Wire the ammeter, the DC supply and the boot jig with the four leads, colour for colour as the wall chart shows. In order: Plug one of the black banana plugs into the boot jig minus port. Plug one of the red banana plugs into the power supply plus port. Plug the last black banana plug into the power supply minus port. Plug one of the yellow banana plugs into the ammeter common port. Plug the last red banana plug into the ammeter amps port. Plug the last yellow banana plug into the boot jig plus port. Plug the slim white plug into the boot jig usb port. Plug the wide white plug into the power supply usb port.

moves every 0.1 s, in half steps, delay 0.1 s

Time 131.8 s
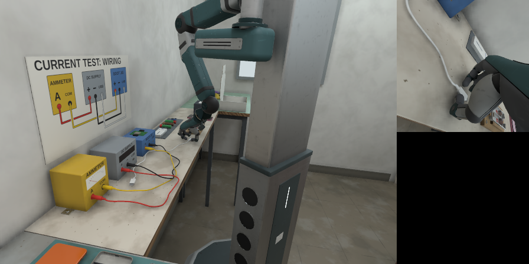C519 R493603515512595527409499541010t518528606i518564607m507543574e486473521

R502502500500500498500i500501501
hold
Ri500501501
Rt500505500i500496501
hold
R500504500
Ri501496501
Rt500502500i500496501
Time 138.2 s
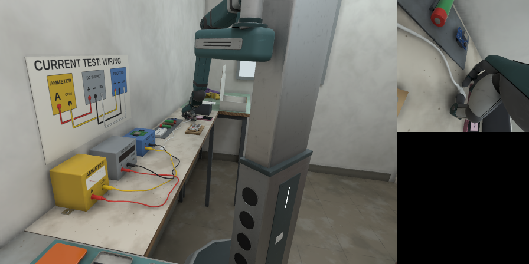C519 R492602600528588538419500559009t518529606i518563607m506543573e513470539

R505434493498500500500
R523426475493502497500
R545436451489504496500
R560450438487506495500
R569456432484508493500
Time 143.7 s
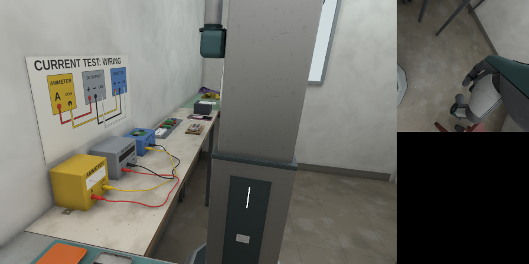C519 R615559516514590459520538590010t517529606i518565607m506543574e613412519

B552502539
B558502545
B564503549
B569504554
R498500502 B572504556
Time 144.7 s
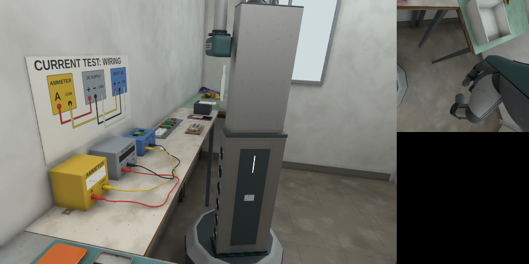C519 R593559602528590466486539591010t517529606i518565607m506543574e592412598

B564503549
B558503544
B552502540
R500500498 B543502534
B535501527
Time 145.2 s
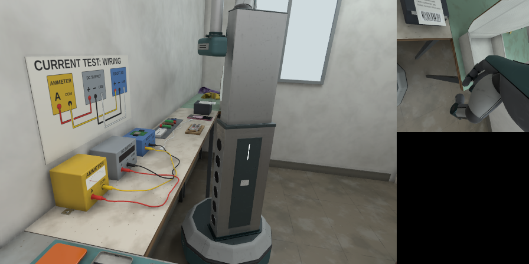C519 R574559636533590471471539588010t517529606i518565607m506543574e572412633

B526501520
B517501512
R502500498 B507501506
B501501507
R502498498 B499501515
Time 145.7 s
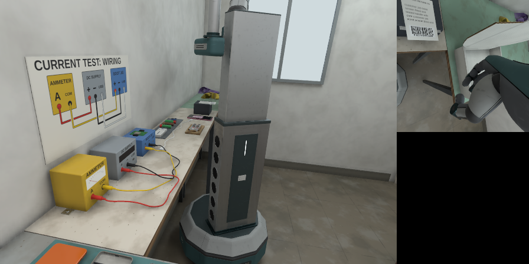C519 R567559646534590473467539586010t517529606i518565607m506543574e564412646

B500501526
B500501536
B500501545
R500500498 B500501552
R500500498 B500501559
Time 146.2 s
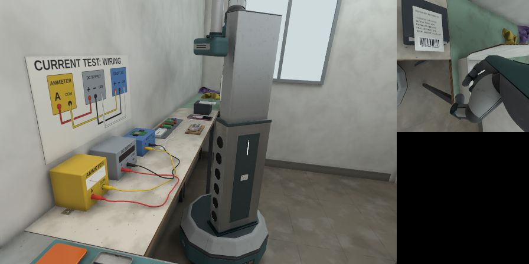C519 R559559647537590476459539583010t517529606i518565607m506543574e556412647

B500501566
B499501573
B499501577
B499501582
B500501585
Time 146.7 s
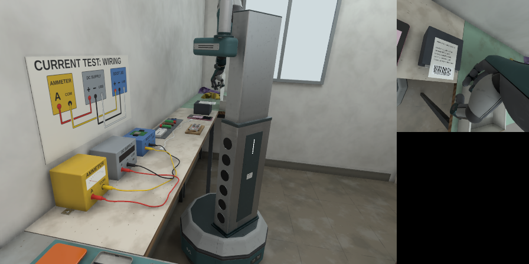C519 R536559646542590487439539569010t517529606i518565607m506543574e536412645

R498500500 B500501587
B500501587
B499501587
B499501585
B499501581
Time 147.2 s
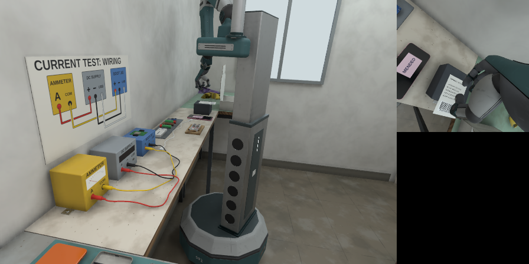C519 R511559637544590500421539547010t517529606i518565607m506543574e511412637

B499501577
B499501572
B499501566
B499501559
B499501552
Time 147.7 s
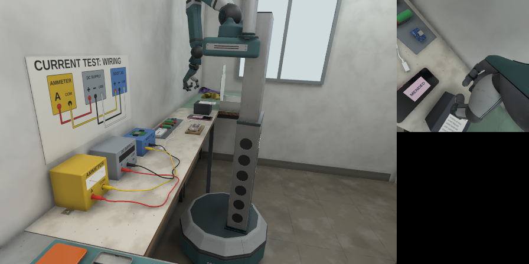C519 R493559624542590511411539525010t517529606i518565607m506543574e492412623

B499501543
B499502534
B499502524
R500500502 B499502514
hold
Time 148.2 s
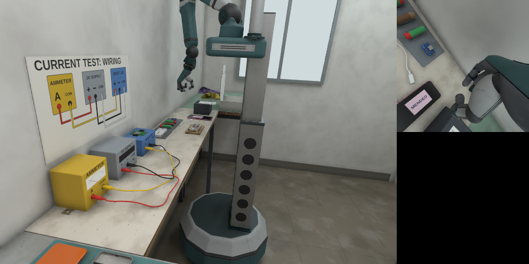C519 R485559617540590517409539514010t517529606i518565607m506543574e484412614

hold
hold
R505524487502512508500t500499500 B500500500
R511550475504524518500
R513564466503530522500
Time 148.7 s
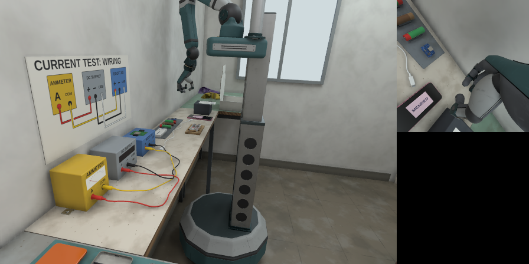C519 R485560616539591516408537516010t517529606i518565607m506543574e483414615

R513564466501530524500
R513564466501530524500
R515562466501528524500
R513564466500528527500
R513564466500528527500
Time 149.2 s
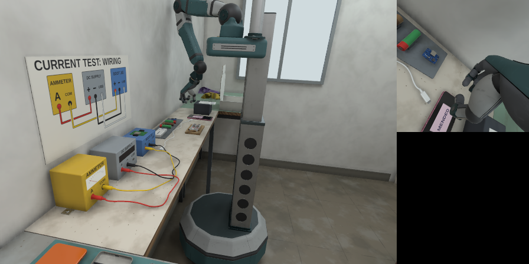C519 R488579606522597509411516542011t517528606i518565607m506543574e474441620

R513564466498526527500
R516560468497524525500
R510540479498516517500
R504514491500506508500
hold
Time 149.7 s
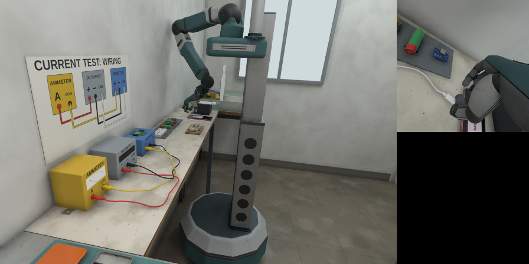C519 R491592599504600504419501559011t517528606i518565607m506543574e472469619

hold
R496522493498500500500
R491542486497500503500
R493546485497500503500
R494538489496500501500
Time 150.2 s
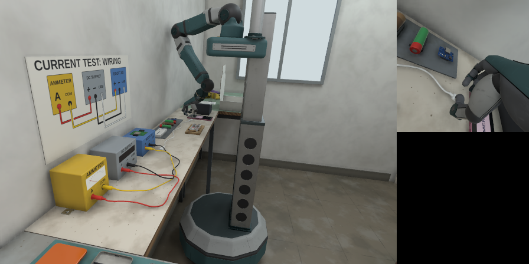C519 R490597597502600503419500558011t517528606i518565607m506543574e471474617

R497532495498500500500
R500524498
R500514500
hold
R500502500i500500501
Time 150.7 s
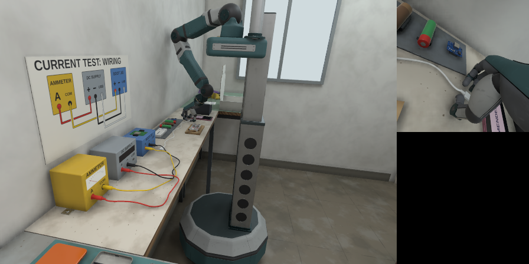C519 R489603596501600502419500558011t517528606i518565607m506543574e471480614

hold
Rt500501501
R500504500
Ri499501502
R500506500
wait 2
Rt500505500i500496501
R500504500
hold
Ri500496501
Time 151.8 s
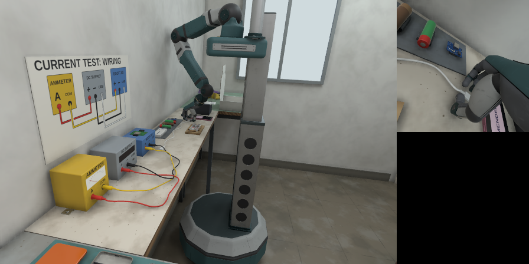C519 R489603596501600502419500559006t517532606i518563607m506543574e471480614

Ri500496501
Rt500497500i500496500
Rt500496500i500495500
hold
R502504500i500496501
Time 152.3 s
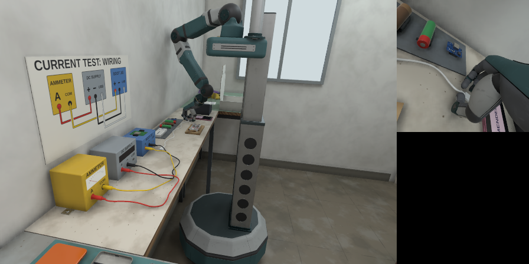C519 R489603596501600502419499559004t517531606i518558607m506543574e471480614

Ri500496501
Ri500496501
Ri500496500
Ri500496500
Rt501503499i500499499
Rt501505499i501497499m500500498
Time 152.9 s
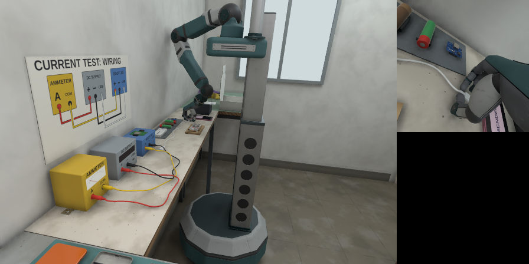C519 R489603596501600502419500559003t517530606i519553607m506543574e471480614

Rt501507498i501496498m500500497
Rt501506498m500500497
Rt500505498i500496499m500500497
Ri500495499m500500497
Rt500505498m500500497
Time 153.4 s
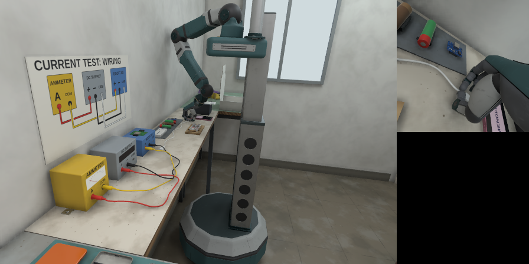C519 R489603596501600502419500558000t518535605i520551606m506543571e471480614

Rm500500497
Rt500506498i501494498m500500497
Rm500500497
R497498495500496498500
R491488486500490498500t500507497i501494497m500501498
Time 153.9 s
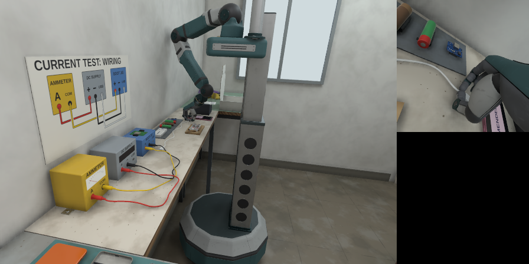C519 R489603596501600502419500558000t518535605i519551607m506543566e471480614

R488466482500488500500i501493496m500501498
R488438484500490500500t501508497
R498502498500500500500m500501498
hold
hold
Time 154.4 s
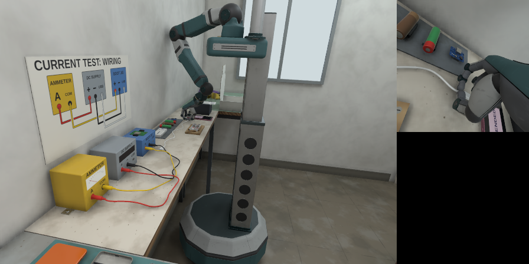C519 R488601594501600502416500555000t518536606i524549608m506544563e469478612

R500500498t501508496
hold
R500500500t501507497i497495497
R502492510500506498500t500504498i496497498
R507480521500512500500m500500501
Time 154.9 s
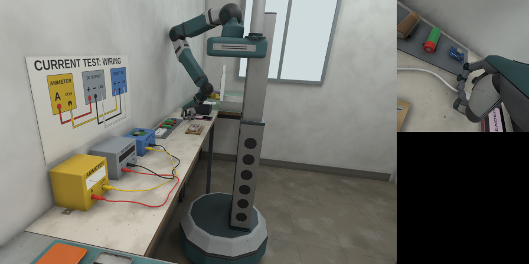C519 R488601594501600502416500555000t517537606i524549608m506545562e469478612

R498500502500500500500m500500502
hold
hold
hold
hold
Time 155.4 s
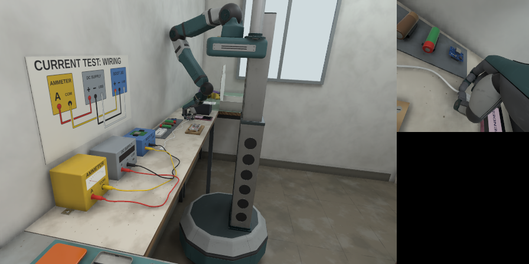C519 R488601594501600502417500555000t516536606i519551608m506545564e469478612

hold
B496500500
B490500500
R500500500 B487500501
hold
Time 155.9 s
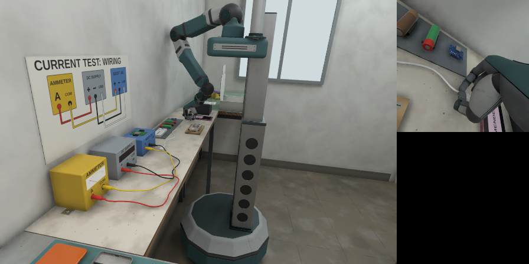C519 R490601594502600502417501555000t516536606i519551608m506545564e471478612

hold
hold
hold
hold
hold
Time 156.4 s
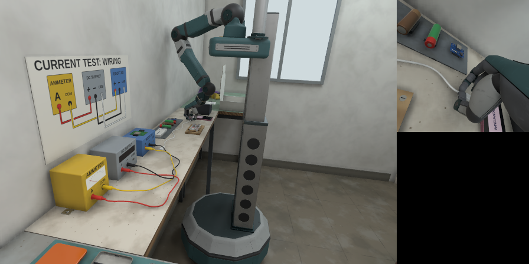C519 R491601594502600502416500555000t516536606i519551608m506545564e472478611

hold
R499498504500502500500
R504484520500510500500
R508466537500518498500
R511454551498522498500
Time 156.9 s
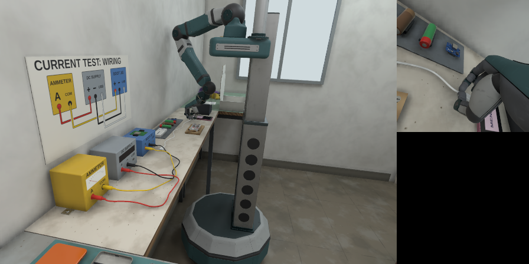C519 R492600595501600502418500557000t516536606i519551608m506545564e473477613

R510450557497524497500
R508438566497522495500
R507426572494522491500
R508418576492520490500
R507414578492520490500m500500501
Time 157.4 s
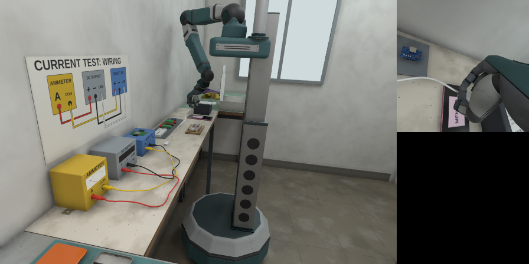C519 R494583612506600497432506573000t516536606i519551609m506545564e483455627

R507412578492518490500t502505498i501494496
R507418572492514491500t502506497m500500499
R506448546494508493500i502493495
R502480520497504497500
R501498504t502507497
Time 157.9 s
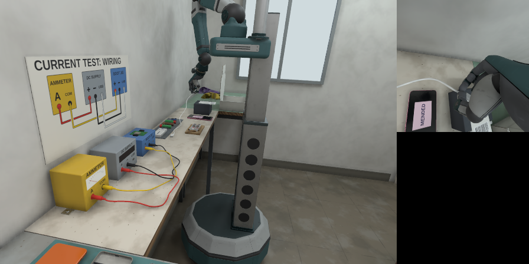C519 R496565627512599489442516580000t516536606i519551608m506545563e498423630

R500500502
hold
Rt502506498i501494496m500500499
Rt502504499i501495497m500501500
Rm500500501
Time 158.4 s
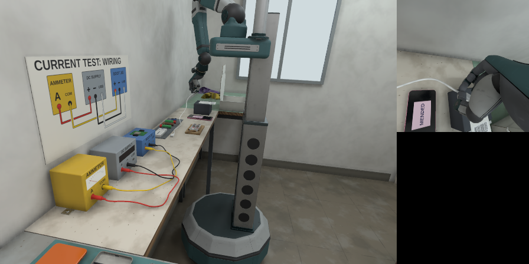C519 R496565627512599489442516580000t516536606i519551608m506545563e498423630

hold
R492496483497492497500m500499502
R480488453492478491500
R468480429489468488500
R464478420489464488500
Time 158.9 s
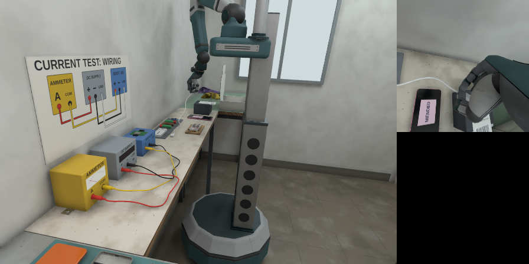C519 R494564621517598487436521574000t517536607i519550608m506544565e496421627

R465480424489464488500t501505497
R468482425489464486500t501506497i501494496m500500499
R470482429488464484500
R471484431488464484500t502507496i502493495m500501498
R470486429491464486500t502508496i502492495
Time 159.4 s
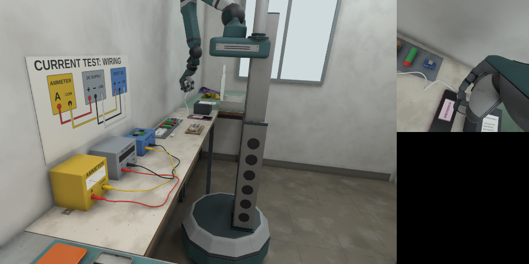C519 R487558603533593486419535547000t517536607i519550608m506544564e484413610

R472490426494462489500i502492494
R476492425496460491500
R480494425496462491500
R482496424498462490500
R484498424499460494500
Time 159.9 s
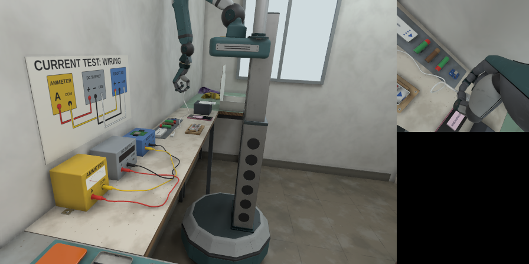C519 R482556588544589494413545520000t517536607i519550608m506545563e476408592

R486498423500460498500
R486498423500460500500
R488498425500460502500
R488498425501462504500
R492498424501462506500
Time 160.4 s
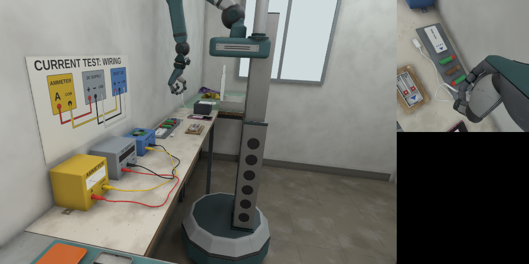C519 R478556570546588511412547488000t517536607i519550608m506545563e471408572

R491498422502462508500
R495498421500460508500
R500500422500462510500
R504500423498462511500
R506502423498462511500
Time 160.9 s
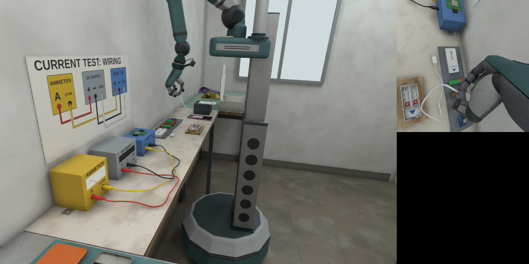C519 R475555550531591527420541456000t517536606i519551609m506545563e472408552

R507502419498462509500
R509502416498460509500
R508502414498460509500
R510502412498462509500
R511502410498462509500
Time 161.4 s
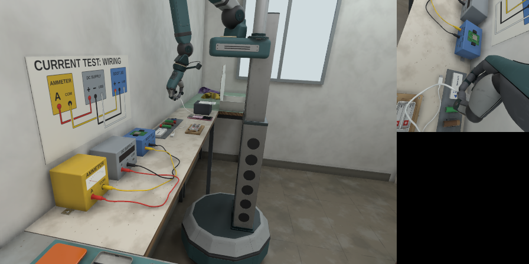C519 R476556533515593534435535433000t517536606i519551609m506545563e477409533

R515502407496462509500
R521502408496462509500
R529500406494462511500
R534500403492462512500
R537500398490462512500
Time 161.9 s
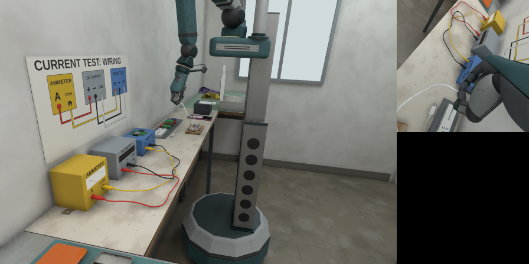C519 R479556507493594532461527412000t517536606i519551609m506545563e487410517

R538500394490462512500
R542500389490464510500
R546500390490464510500
R550500391488466511500
R555500394488466511500
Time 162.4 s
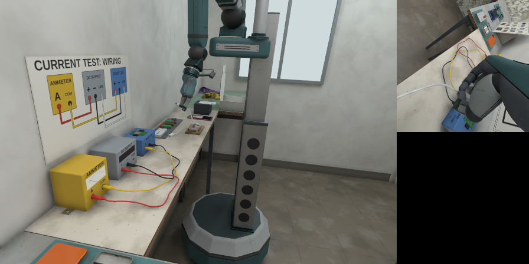C519 R487556483476595521487519403000t517536606i519551609m506545563e501412503

R557500396488468509500
R564500396488470509500
R567500402486470509500
R569500403486470509500
R568502406487472507500
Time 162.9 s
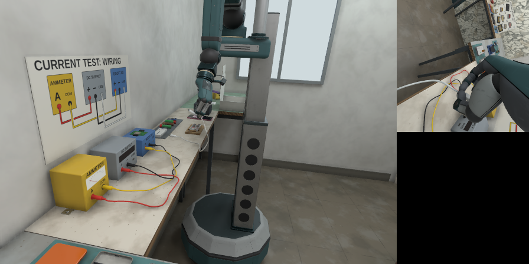C519 R500556456464593503514509401000t517536606i519551609m506545563e515416493

R539512432489482506500
R484528483491498506500
R439540530495512505500
R418542555498518502500
R416540565502520502500
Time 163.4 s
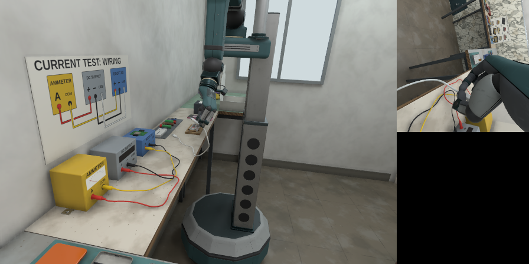C519 R502561445458591493523503403000t517536606i519551609m506545563e518424489

R415540571502522502500
R416540575502524502500
R417540579502524502500
R419540581504524501500
R424540584504524501500
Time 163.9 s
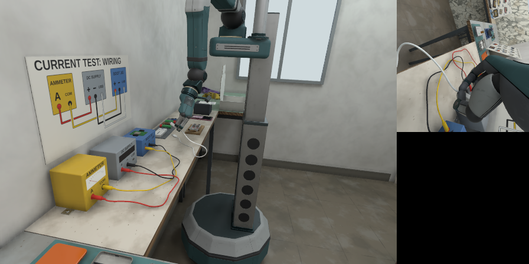C519 R480573465457590504502505400000t517536606i519551609m506545563e501433492

R441532566502518502500
R467516538
R488504511500502502500
hold
hold
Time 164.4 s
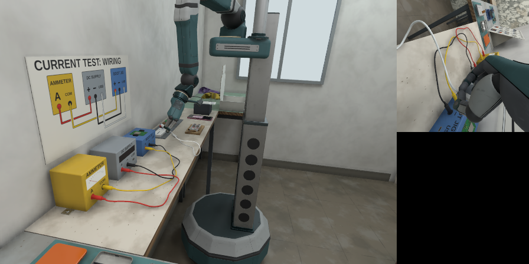C519 R470578476457590510491506401000t517536606i519551609m506545563e490439497

R490530521497504505500
R484560538491508508500
R480576547490510510500
R479574543490510510500
R483564534493508508500
